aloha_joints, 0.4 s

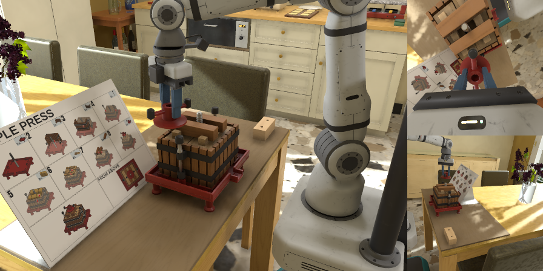R joints -31 3 99 0 77 -35, 433 220 265, 1 1 -100, -91 41 0, 33. Torso joints 335. Camera -9 914 625, 40 -79 -46, -89 -46 0
[-0.533, 0.059, 1.730, 0.003, 1.342, -0.617, 0.30, 0.335]

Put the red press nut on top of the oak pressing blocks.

[-0.383, -0.076, 1.814, -0.005, 1.400, -0.681, 0.21, 0.335]
